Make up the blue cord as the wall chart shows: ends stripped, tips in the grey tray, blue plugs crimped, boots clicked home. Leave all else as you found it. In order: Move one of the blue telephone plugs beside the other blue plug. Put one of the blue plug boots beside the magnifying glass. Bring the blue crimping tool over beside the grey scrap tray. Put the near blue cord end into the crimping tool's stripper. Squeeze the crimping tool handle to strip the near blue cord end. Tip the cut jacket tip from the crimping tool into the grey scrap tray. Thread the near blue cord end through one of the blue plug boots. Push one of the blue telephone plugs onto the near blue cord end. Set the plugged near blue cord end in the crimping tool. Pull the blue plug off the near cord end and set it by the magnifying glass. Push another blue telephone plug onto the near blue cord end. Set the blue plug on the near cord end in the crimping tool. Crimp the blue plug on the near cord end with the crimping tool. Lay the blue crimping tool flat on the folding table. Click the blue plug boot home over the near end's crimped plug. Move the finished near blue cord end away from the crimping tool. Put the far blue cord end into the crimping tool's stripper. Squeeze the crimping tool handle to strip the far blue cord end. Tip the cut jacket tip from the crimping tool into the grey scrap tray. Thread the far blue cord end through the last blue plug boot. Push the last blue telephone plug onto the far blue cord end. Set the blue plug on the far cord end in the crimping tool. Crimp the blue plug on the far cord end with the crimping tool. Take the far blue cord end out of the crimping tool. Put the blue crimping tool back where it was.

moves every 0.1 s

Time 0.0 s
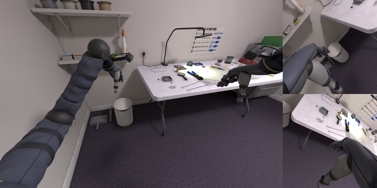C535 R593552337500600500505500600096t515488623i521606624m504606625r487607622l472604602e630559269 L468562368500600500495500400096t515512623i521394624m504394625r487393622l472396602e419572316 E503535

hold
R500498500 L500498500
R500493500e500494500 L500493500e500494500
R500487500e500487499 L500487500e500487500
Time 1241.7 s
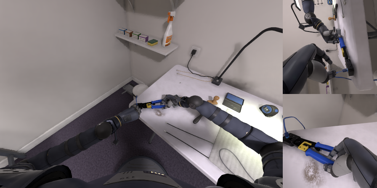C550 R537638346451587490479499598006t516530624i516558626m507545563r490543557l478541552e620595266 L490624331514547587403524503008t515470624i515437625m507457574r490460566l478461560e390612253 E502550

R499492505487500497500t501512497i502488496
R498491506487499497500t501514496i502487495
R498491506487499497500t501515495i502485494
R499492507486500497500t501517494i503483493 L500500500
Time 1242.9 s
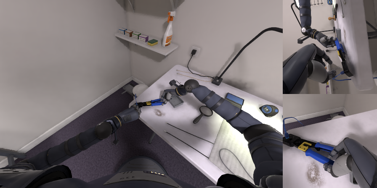C550 R536633349457583464479530593004t516532624i516558625m507545563r490543556l478542551e613591281 L490625331514547587403524503008t515470624i515437625m507457574r490460566l478461560e390612253 E502550

hold
hold
hold
hold
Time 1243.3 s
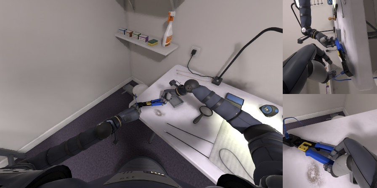C550 R536633349457583464479530593004t516532624i516558625m507545563r490543556l478542551e613592281 L490625331514547587403524503008t515470624i515437625m507457574r490460566l478461560e390612253 E502550

hold
hold
hold
hold
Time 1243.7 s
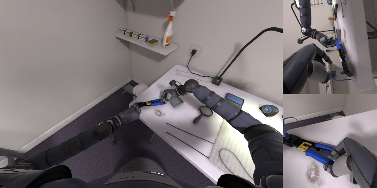C550 R536633349457583464479530593004t516532624i516558625m507545563r490543556l478542551e613592281 L490625331514547587403524503008t515470624i515437625m507457574r490460566l478461560e390612253 E502550

R500499501499500500500
R499497504493500498500
R498495508488500497500
R497493510485499497500
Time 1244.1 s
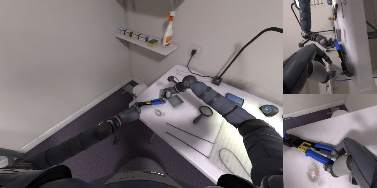C550 R536632351459579454481542589004t516532624i516558625m507545563r490543556l478542551e609591286 L490625331514547587403524503008t515470624i515437625m507457574r490460566l478461560e390612253 E502550

R497494510484499497500
R497494511485500496500
R498495511485500496500
R498496511485500497500
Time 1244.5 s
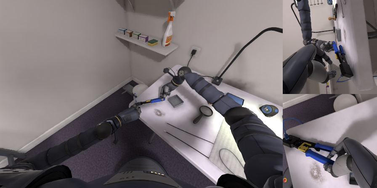C550 R535629355463567436483563576004t516532624i516559626m507545563r490543556l478542551e600587297 L490625331514547587403524503008t515470624i515437625m507457574r490460566l478461560e390612253 E502550

R497497511485500497500
R497498511485500496500
R497499510486500496500
R498499506492500498500
